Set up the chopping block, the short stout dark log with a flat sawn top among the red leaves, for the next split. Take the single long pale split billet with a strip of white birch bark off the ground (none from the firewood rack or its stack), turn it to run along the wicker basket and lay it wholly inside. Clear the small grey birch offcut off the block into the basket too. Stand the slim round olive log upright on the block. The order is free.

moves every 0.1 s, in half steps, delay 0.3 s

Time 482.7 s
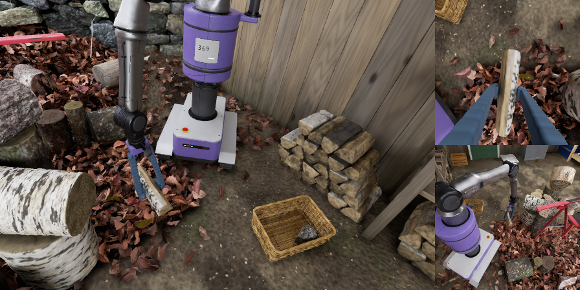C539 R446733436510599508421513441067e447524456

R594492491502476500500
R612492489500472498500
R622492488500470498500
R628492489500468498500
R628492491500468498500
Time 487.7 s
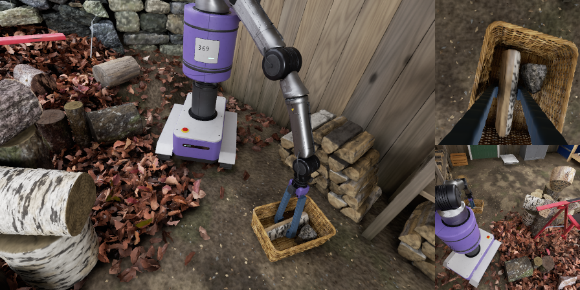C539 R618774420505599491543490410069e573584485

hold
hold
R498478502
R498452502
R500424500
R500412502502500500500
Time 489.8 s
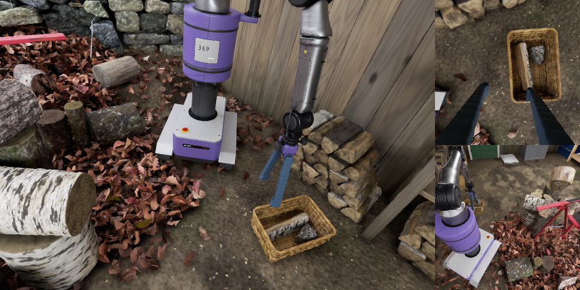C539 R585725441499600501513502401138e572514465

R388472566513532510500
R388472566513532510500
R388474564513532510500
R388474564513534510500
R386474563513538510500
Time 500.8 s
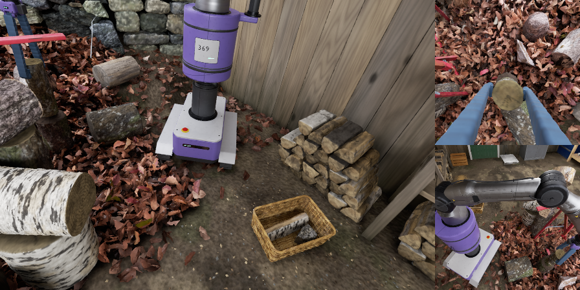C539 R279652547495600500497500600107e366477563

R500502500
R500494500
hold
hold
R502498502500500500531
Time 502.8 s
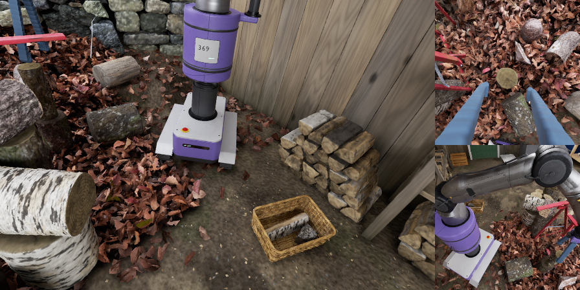C539 R292629549492600500496500600138e377450565

R504498500
hold
hold
hold
hold
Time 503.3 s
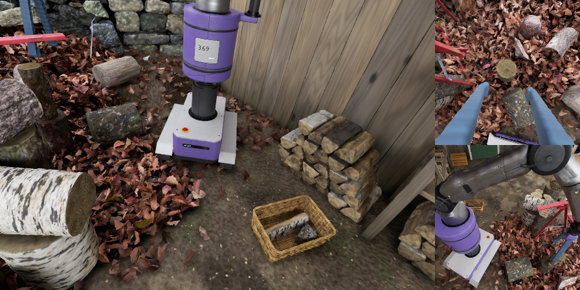C539 R300624551494600500497500600138e382442566

hold
hold
hold
hold
hold
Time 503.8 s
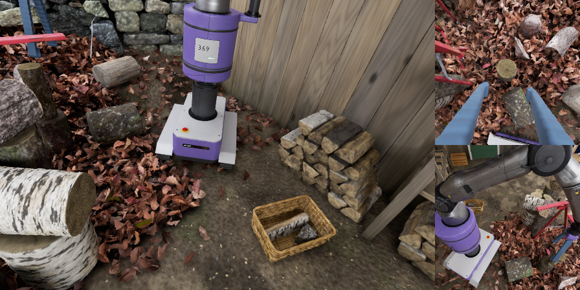C539 R300625551494600500497500600138e381442566

hold
hold
hold
hold
hold
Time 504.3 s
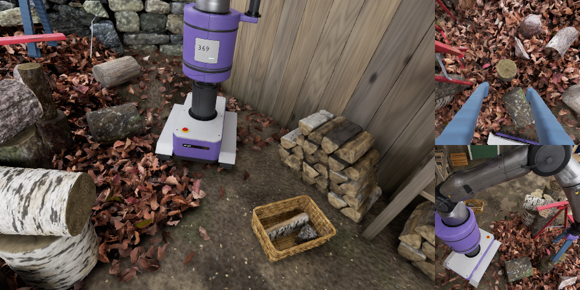C539 R300625551494600500497500600138e381442566

done
